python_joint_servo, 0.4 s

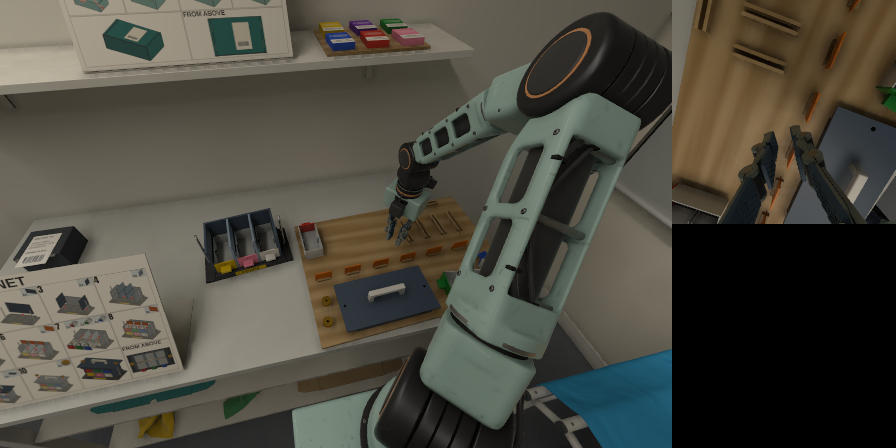R joints 47 42 34 107 -33 38 58, 491 -162 104, 5 1 -100, -78 -62 -5, 20. Torso joints 424. Base. Head -12 47. Camera -2 118 739, 66 -14 -73, -21 -98 0
arm.servo_j([0.813, 0.730, 0.588, 1.873, -0.583, 0.667, 1.014])
arm.gripper.move(0.020)
torso.move(0.424)
base.move(0.000, 0.000, 0.000)
head.move(-0.211, 0.824)

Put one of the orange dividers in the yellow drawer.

arm.servo_j([0.928, 0.814, 0.508, 1.665, -0.508, 0.779, 1.048])
